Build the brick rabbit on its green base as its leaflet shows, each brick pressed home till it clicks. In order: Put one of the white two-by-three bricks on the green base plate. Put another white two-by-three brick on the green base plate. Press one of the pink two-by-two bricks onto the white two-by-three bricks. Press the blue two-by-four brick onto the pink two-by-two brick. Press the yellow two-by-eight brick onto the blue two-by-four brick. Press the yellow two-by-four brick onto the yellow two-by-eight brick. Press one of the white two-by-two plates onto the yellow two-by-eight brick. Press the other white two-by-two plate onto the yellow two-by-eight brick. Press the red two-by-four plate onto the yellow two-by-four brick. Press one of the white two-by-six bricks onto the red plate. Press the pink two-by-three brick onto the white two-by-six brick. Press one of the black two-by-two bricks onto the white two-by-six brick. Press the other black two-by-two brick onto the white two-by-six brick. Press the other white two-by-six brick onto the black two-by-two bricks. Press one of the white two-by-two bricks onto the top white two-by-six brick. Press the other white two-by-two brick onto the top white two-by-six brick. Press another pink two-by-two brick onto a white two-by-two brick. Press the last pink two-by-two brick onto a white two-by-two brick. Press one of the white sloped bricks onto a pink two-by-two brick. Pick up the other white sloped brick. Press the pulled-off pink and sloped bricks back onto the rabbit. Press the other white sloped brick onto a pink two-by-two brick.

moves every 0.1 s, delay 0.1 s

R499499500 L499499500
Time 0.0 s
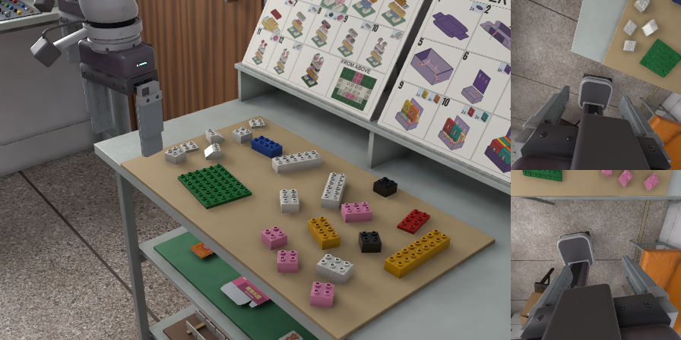C530 R456594432500600500575500434094e425476417 L420604529500600500575500434094e380498501

B503498499
B511494495
B522487490
B533481486
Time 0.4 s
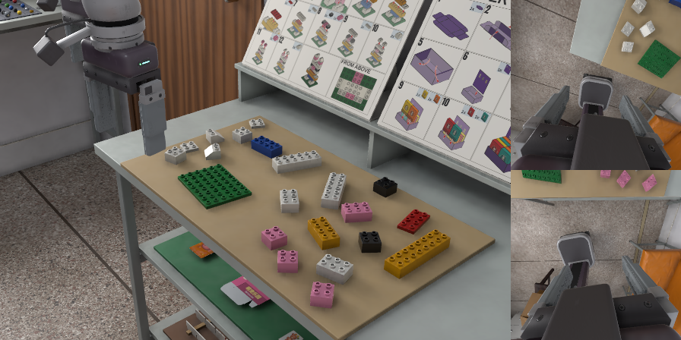C530 R458594432500600500574500433094e427476418 L423604529500600500574500433094e382498502

B542475482
B548471478
B553468476
B555466476
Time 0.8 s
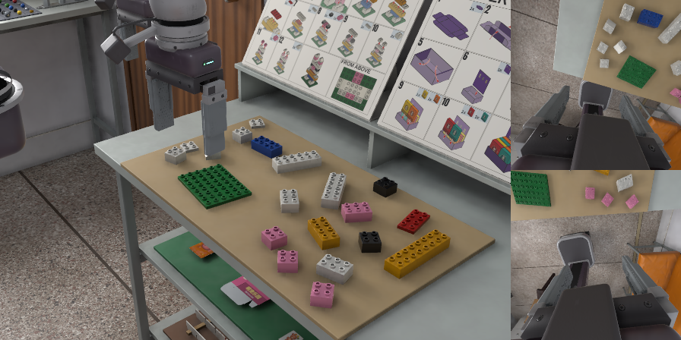C530 R480594433500600500570500429094e445476419 L450604531500600500570500429094e405498506

B555466476
B553468476
B549471478
B542475481
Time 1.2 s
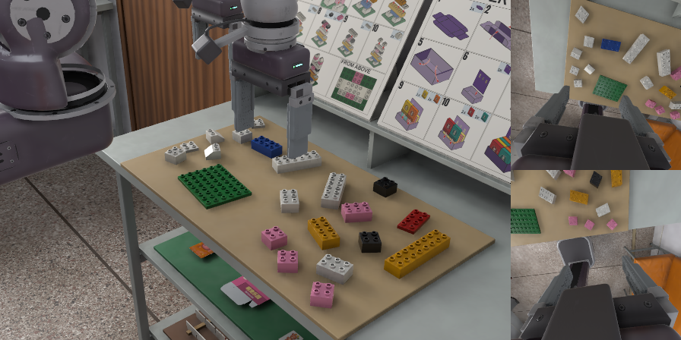C530 R507595431500600500565500424094e471476420 L484604532499600500565500424094e436498510

B533480485
B523487490
B512493495
hold
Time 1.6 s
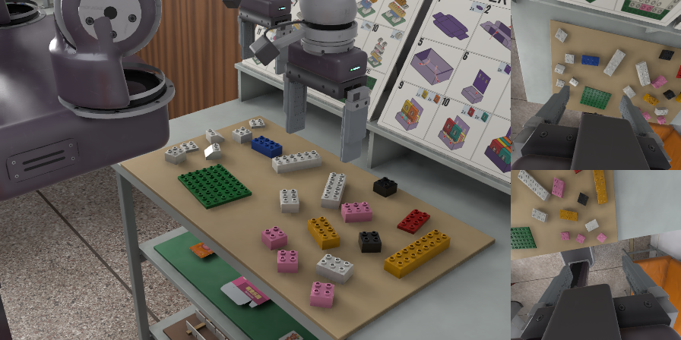C530 R521595429499600500562500421094e487476420 L503604531499600500562501422094e456497511

L496499500
hold
hold
hold
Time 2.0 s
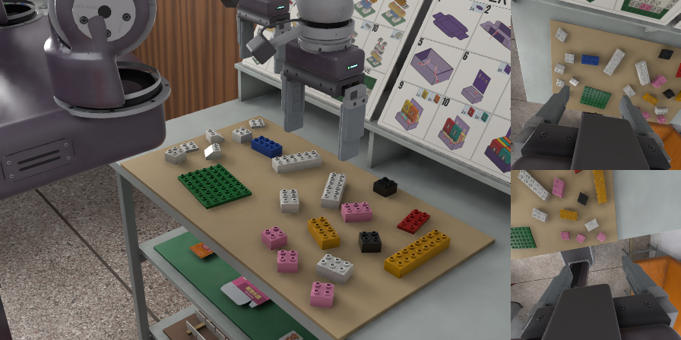C530 R520594429500600500562500421094e488476420 L502604530500600500562500422094e458497511

hold
hold
hold
R499507501500506500460 L500506492500503500471
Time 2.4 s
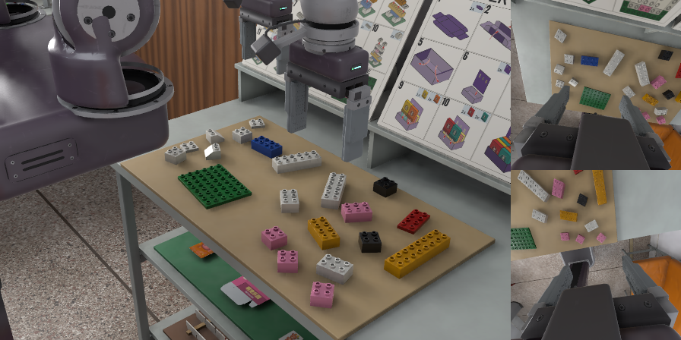C530 R521594429500600500562500421094e488476420 L503604531500600500562500422094e458498511

R502516503500512500460 L503515483500507500500
R505525505500519500460 L506523473500512500500
R505530505500524500487 L508528467500514500500
R504534505499527502500 L508531462500516499500
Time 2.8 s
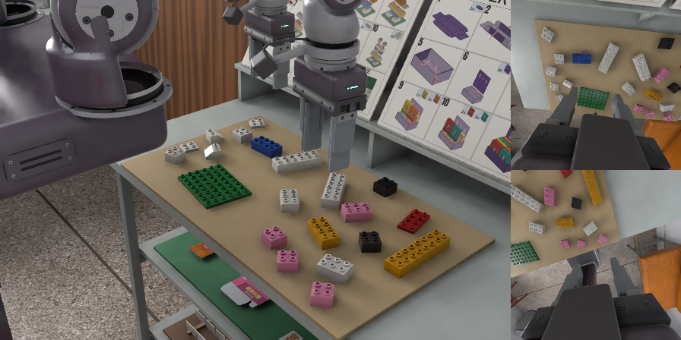C530 R523603431499600500544500410054e494480422 L505612522499600500552501414065e461501508

R504536506498528504500 L508533460500517499500
R504536506497528505500 L508534460500517499500
R503536506496528505500 L508534461499517499500
R503537506495528505500 L508535461499517499500
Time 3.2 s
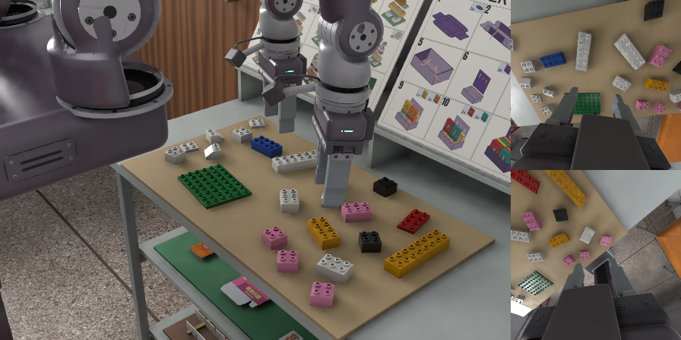C530 R525618433492600497505498400048e507493427 L509626506500600501530501404065e468511499

R504537507495528504500 L508535462500517500500
R505536506496528500500 L507534467500515499500
R506535506498528495500 L505530474499513499500
R505533506501525490500 L502525483
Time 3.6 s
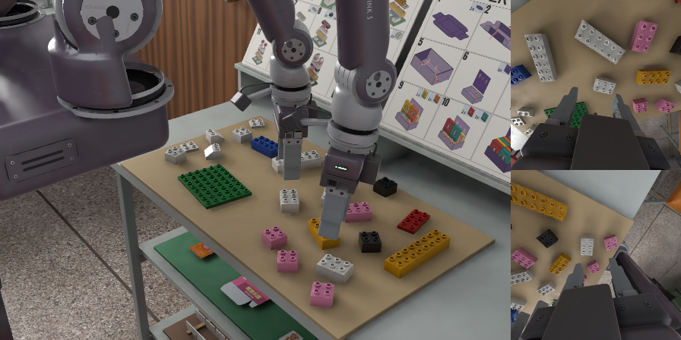C530 R527635436487599495464490407048e517508432 L513641491499600501507501400065e474524489

R504529506503520488500 L501518492
R503523504503512491500 L500509497500501499500
R502517502501504495500
R500508500
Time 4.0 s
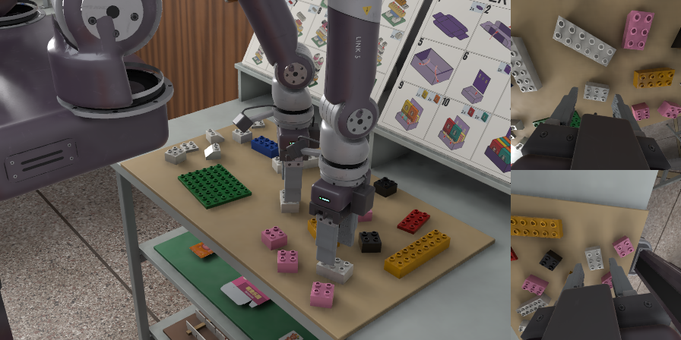C530 R529647438498600500442499419048e519519434 L514648488500600500502500400065e476532487

R500502500
R499499500
Re493501498
Re492501498
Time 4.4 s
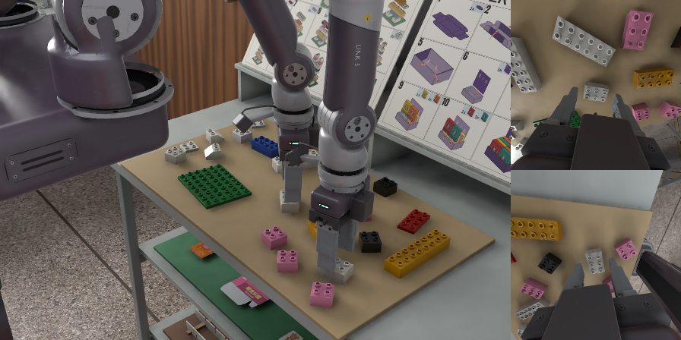C530 R529649438499600500442500419048e521522435 L514648488500600500502500400065e476532486

Re492502497
Re492502497
Re492502497
Re492502497
Re492502497
R498498500 L498499500
Re491501498
Re491501497 L498499500
Re491502497
Re491502497
Re491502497
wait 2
L498503500500499500500
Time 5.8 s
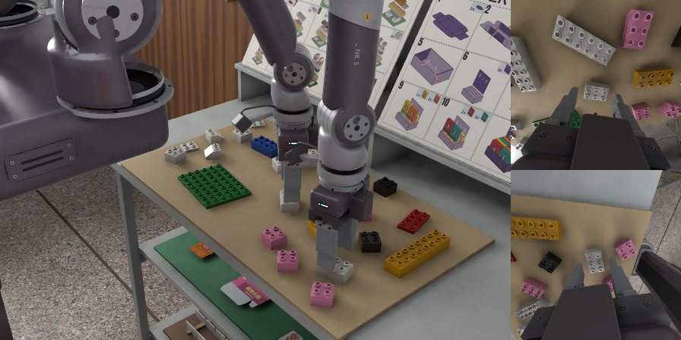C530 R529648438499600500442500419048e521521435 L514648488500600500502500400065e476532486

L497508500
L498512500
R499499501 L499513500
L499510500
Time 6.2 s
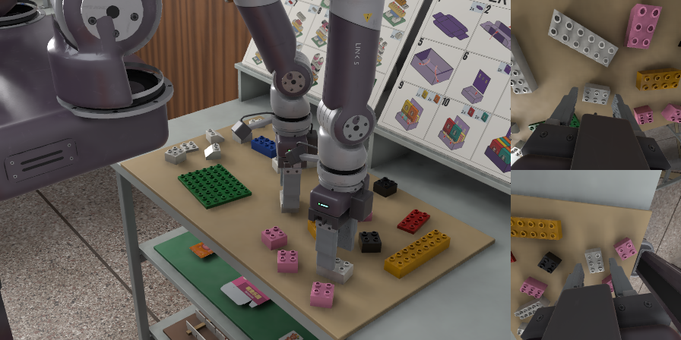C530 R529648438499600500442499419048e521521435 L513652487500600500503500400065e476535486

L498506500
hold
L499500500
hold
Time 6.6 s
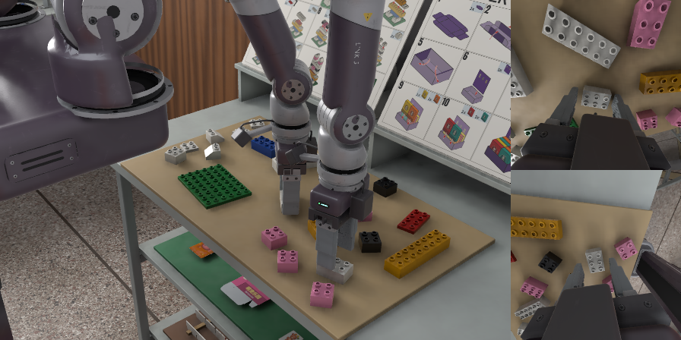C530 R529648438500600500442499419048e522521436 L513654487500600500503500400065e476538486

hold
L499499501500500500460
L499499501500500500460
L499499500500500499460
L498499500500500499490
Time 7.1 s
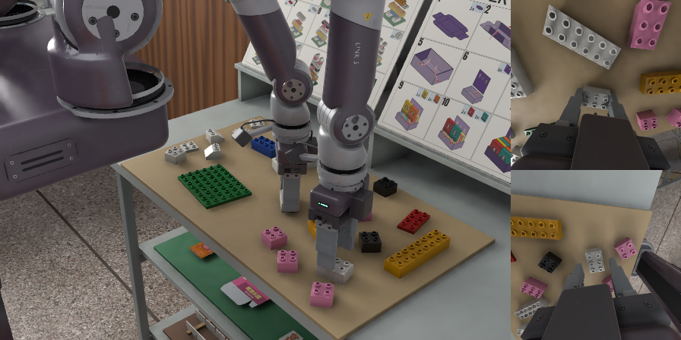C530 R529648438499600500442499419048e522521436 L513654488500600500503500400047e476538486

L498498500500500500490
L495493503500502500490
L490487507500505500500
L480485512500513500500
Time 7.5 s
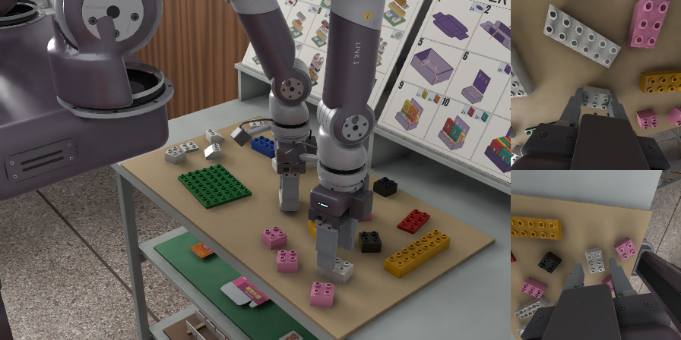C530 R529648438499600500442499419048e522521436 L513653488500600500502500400046e476536487

L472486517500521501500
L467487522500526501500
L465488524500529501500
L463490524499530503500
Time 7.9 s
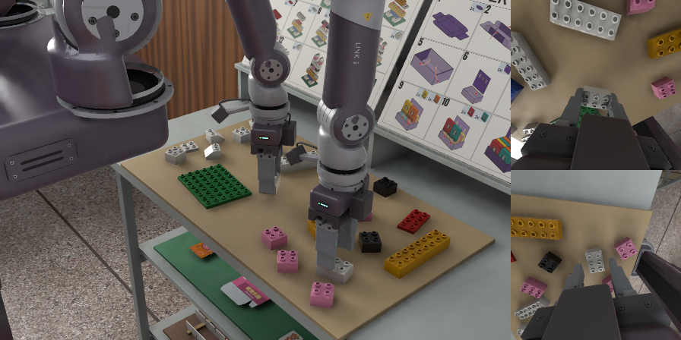C530 R529648438499600500442499419048e522521436 L502648495500600500475500403046e473527492

L461491524498531507500
L461492524497531508500
L462495523497530506500
L467502521499527498500
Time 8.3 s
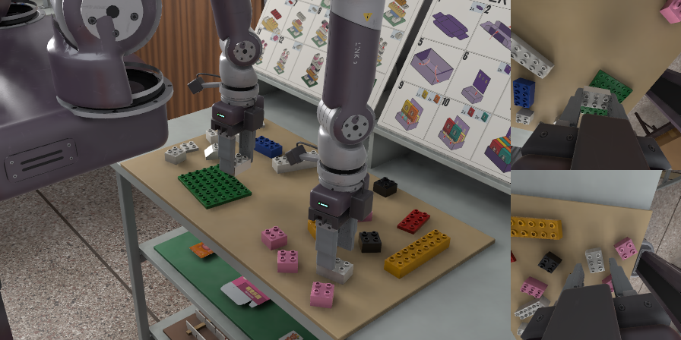C530 R529648438499600500442499419048e522521436 L487644504493600498435494424046e469521501

L475508518502523491500
L484513512502514492500
L492515506
L496510502
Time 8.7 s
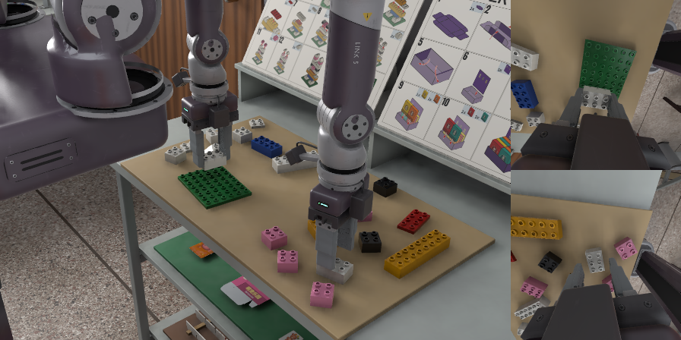C530 R529648438500600500442499419048e522521436 L476647512499600500414499449046e466521508

Le493505499
Le492502498
L499499500
Le493502498
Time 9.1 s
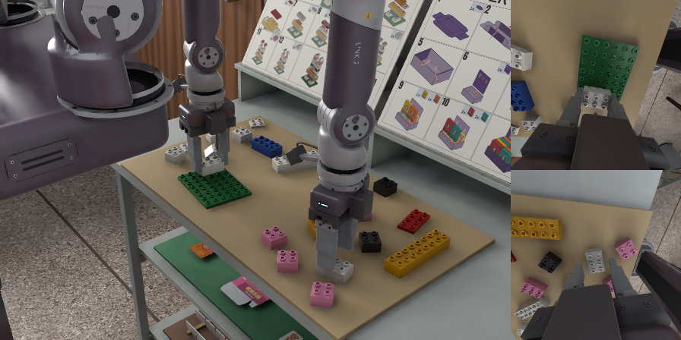C530 R529648438499600500442499419048e522521436 L475650512500600500414500449046e466523509

Le492502498
R499499500 Le492502498
Le492502497
Le492502497
Le492502497
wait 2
L499502500
L498505500
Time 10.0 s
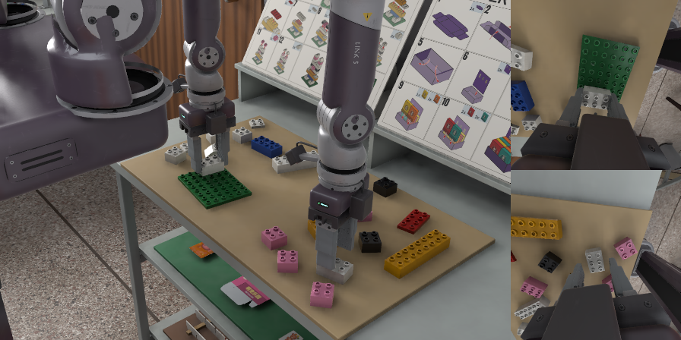C530 R529648438500600500442499419048e522521436 L475650512500600500414500449046e466523509

L498505500
L498504499
L500502500
Le495502498
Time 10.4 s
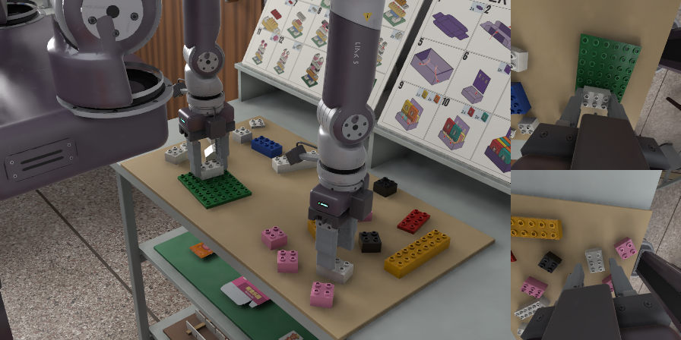C530 R529648438500600500442499419048e522521436 L475652512500600500414500449046e467525509

L499500501
L497499501
L497499500
L498500498
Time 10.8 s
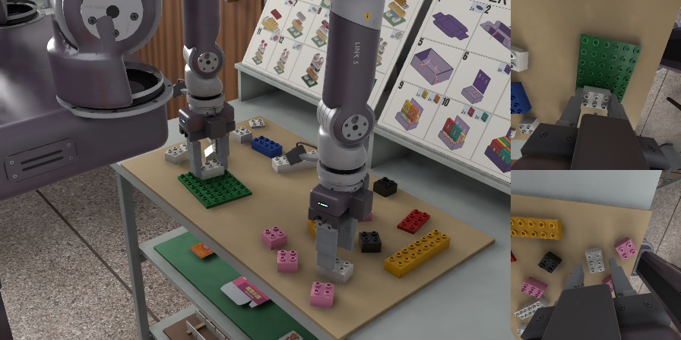C530 R529648438500600500442499419048e522521436 L475652512500600500414500449046e466526509

R498503501 L498504499
R497508501 L498508500
R497512501 L498510500
R499513501 L498508500
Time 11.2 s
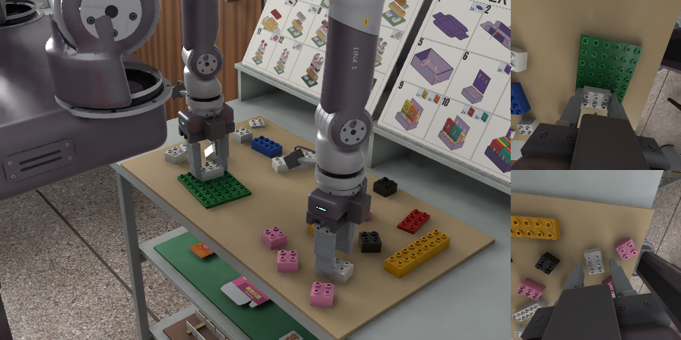C530 R528651438499600500442499419048e522523436 L475653512500600500414500449047e467526509

R499510500 L498504500500500500500
R500506500 L499501500
Re490504496 L499500500e494501497
Re490502496 Le495501498
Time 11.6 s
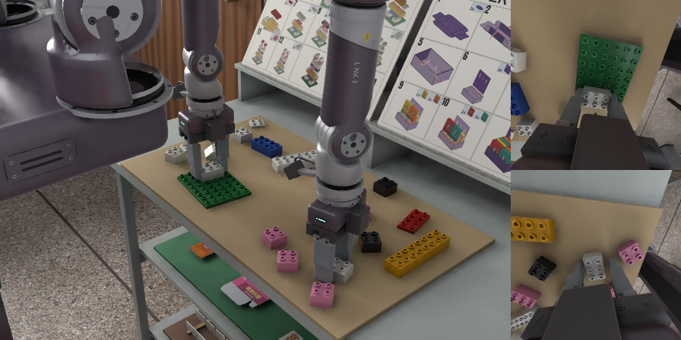C530 R528655438499600499442499419048e523527436 L475653512500600500414500449046e467527509

Re493501497
Re495501498
Re495501498
Re495501498
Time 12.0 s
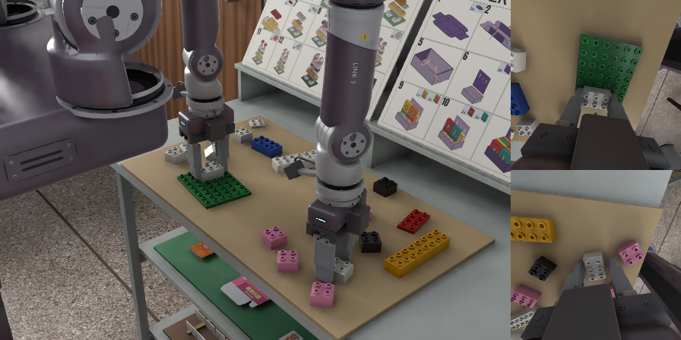C530 R528655438500600500442499419048e522528436 L475653512500600500414500449046e465527508

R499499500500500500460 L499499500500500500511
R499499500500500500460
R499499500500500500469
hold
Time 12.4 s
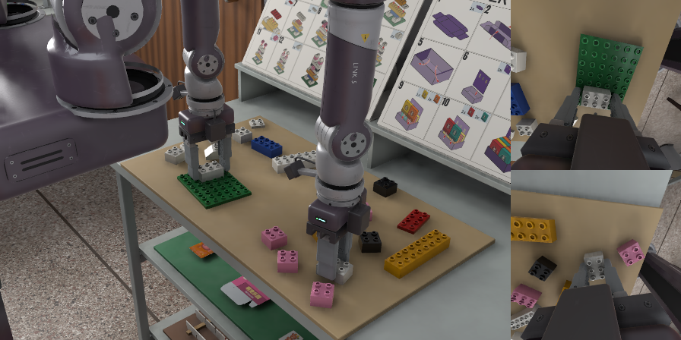C530 R528655438499600500442499419031e522528436 L475653512500600500414500449057e465527508

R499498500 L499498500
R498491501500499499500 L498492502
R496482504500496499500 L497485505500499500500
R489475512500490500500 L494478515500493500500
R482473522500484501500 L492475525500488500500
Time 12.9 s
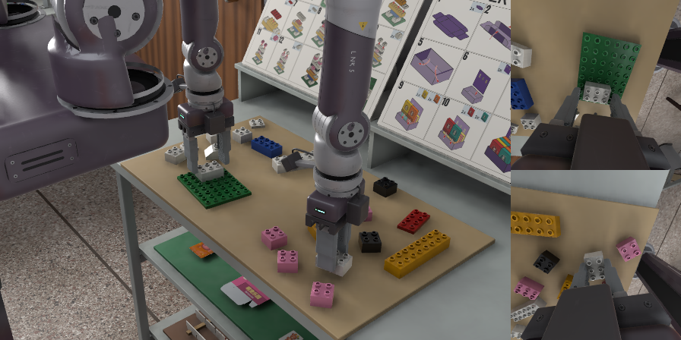C530 R528650440500600500445500416031e521524436 L475649514500600500415500447057e464524509

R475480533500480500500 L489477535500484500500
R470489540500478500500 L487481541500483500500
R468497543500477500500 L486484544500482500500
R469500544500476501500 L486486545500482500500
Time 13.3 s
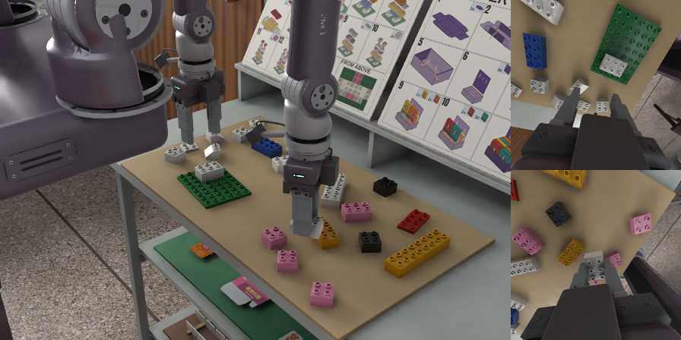C530 R516643454500600500472500404031e512516448 L470640529500600500429500429057e457515519

R469501544500476501500 L485486545500482500500
R470501544500477500500e469503536 L486486543501483500500e487496515
R469501544500477500500 L488488539501485501500
R470501545501476500500 L489490533500487501500
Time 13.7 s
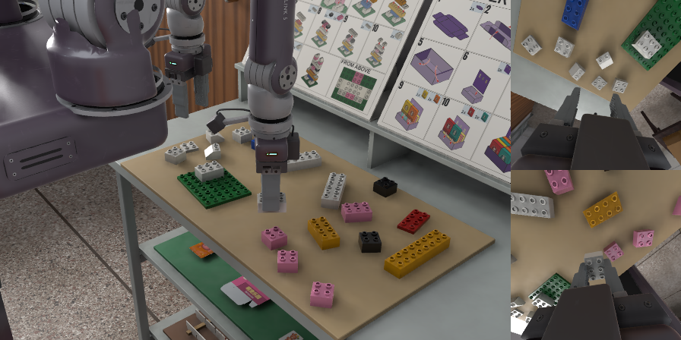C530 R502644472500600499506499400031e500517464 L464634547500600500449500414057e448511530

R469502545501476500500 L492493524500490500500
R469503544500477500500 L495494516501493500500
R472505539500479500500 L497496507
R476508532501483500500
